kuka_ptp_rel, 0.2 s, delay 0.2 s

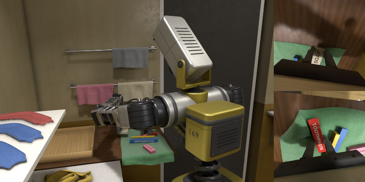R joints 78 14 -92 78 80 -82 -28, 476 -23 24, 0 0 -100, -100 -5 0, 34. L joints 73 18 -73 58 70 -91 -75, 568 132 49, 0 0 -100, 92 -39 0, 34. Torso joints 412. Base. Camera -528 501 571, 89 -41 -23, -42 -91 -3

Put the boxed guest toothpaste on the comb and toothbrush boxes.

R: GRIP(20.3)
L: GRIP(29.3)
